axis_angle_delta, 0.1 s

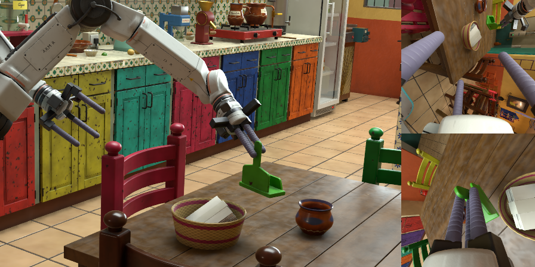R 512 -752 1016, -28 -77 -57, -94 33 1, 14. L 423 -266 1011, 21 -86 -47, 11 -46 88, 116. Camera -951 -1524 1448, 82 53 -23, 55 -83 5

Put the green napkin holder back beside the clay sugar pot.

right position: 1.2 -4.7 0.0; rotation: -0.01 -0.03 1.00 9.5; gripper: 0.8
left position: 0.0 0.0 0.0
